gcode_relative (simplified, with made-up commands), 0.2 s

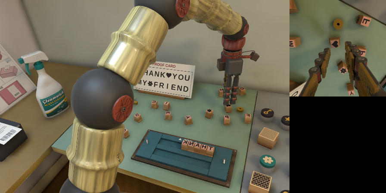R 569 -380 78, -2 1 -100, -99 -15 2, 33. Base. Camera -248 -199 675, 81 14 -57, 10 -99 -11

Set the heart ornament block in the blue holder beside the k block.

G91 G1 X5.9 Y-5.2 Z-11.3 A0.1 B-0.4 C1.9 S32.5
